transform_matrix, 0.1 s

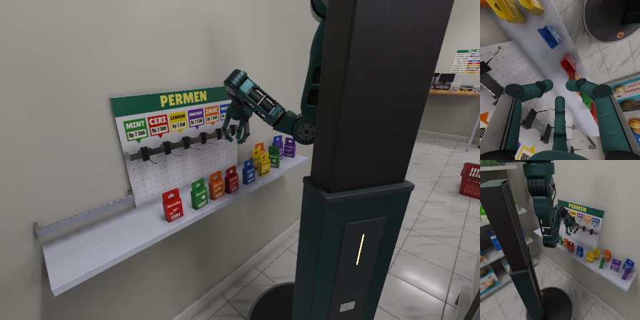R 305 218 237, 20 10 -97, -85 52 -12, 26, tips 0 -22 152, 18 10 152, -18 10 152. Base. Camera -556 385 508, 90 -19 -38, -21 -98 -3
matrix: -0.492 -0.848 0.199 0.305 -0.850 0.517 0.099 0.218 -0.187 -0.120 -0.975 0.237; gripper: 0.026; thumb: 0.000 -0.022 0.152; index: 0.018 0.010 0.152; middle: -0.018 0.010 0.152
base: 0.000 0.000 0.000

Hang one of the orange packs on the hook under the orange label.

matrix: -0.459 -0.873 0.166 0.292 -0.872 0.479 0.105 0.265 -0.171 -0.097 -0.980 0.196; gripper: 0.014; thumb: 0.000 -0.019 0.151; index: 0.014 0.008 0.150; middle: -0.015 0.008 0.151
